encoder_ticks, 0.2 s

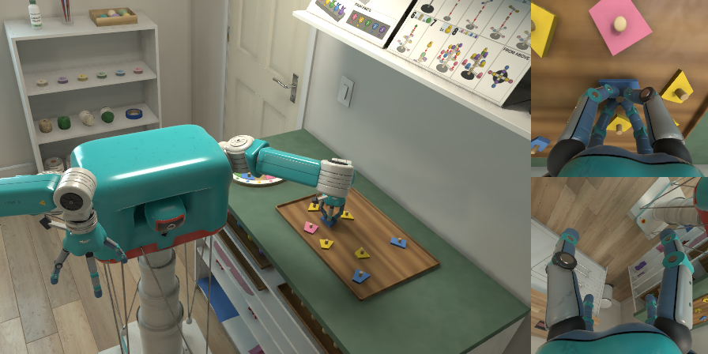R joints 115 78 -77 117 125 -98 -24, 341 -245 323, 0 0 -100, 0 100 0, 126, tips 0 -73 123, 72 0 123, 0 72 123, -72 0 123. L joints 96 43 128 120 92 63 87, 136 607 32, -1 0 -100, -68 -73 1, 6, tips 0 10 123, 9 0 123, 0 -10 123, -10 0 123. Torso joints 447. Base. Camera 1119 -318 1094, -69 44 -57, 48 87 9
3356,2931,1174,3384,3474,938,1781,126,0,-73,123,72,0,123,0,72,123,-72,0,123,3142,2533,3503,3412,3089,2764,3033,6,0,10,123,9,0,123,0,-10,123,-10,0,123,447,0,0,2048

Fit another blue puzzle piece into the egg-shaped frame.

3356,2932,1174,3384,3474,938,1780,126,0,-73,123,72,0,123,0,72,123,-72,0,123,3158,2532,3474,3425,3070,2776,3030,0,0,-2,116,-8,0,112,0,9,112,6,0,112,447,0,0,2048
